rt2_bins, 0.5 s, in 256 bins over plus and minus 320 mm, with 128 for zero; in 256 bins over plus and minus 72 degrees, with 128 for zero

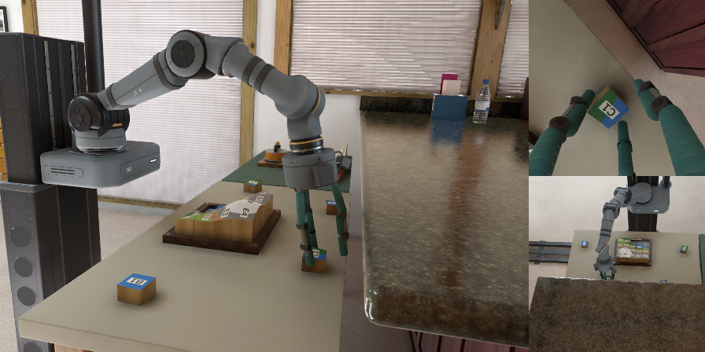R 685 -202 40, 21 0 -98, 98 1 21, 66. Base. Camera 726 -951 361, -21 95 -23, 97 22 4

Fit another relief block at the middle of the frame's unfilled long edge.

0 128 128 127 127 128 128 225 128 128 128
